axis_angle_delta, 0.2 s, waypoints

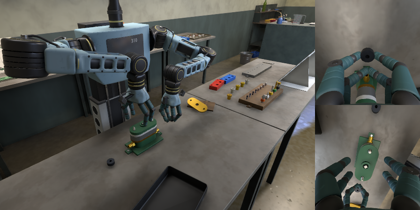R 323 -118 142, -1 0 -100, -97 -23 1, 70, tips 18 -43 131, 19 43 131, -19 43 131, -19 -43 131. L 329 55 56, 0 -11 -99, 100 -2 0, 21, tips 19 18 130, 19 -19 132, -19 -4 126, -19 6 126. Base. Camera 834 -503 554, -63 60 -49, 70 72 -2

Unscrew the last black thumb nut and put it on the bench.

right position: 0.1 2.1 -0.8; rotation: -0.02 -0.03 -1.00 14.5; gripper: 7.0; thumb: 0.0 0.0 0.0; index: 0.0 0.0 0.0; middle: 0.0 0.0 0.0; ring: 0.0 0.0 0.0
left position: 0.0 0.1 -2.9; rotation: -0.04 -0.78 0.62 0.3; gripper: 0.6; thumb: 0.0 -2.3 -1.0; index: 0.0 3.6 -2.0; middle: 0.0 1.9 -1.3; ring: 0.0 -1.9 -1.2
base: 0.0 0.0 0.0
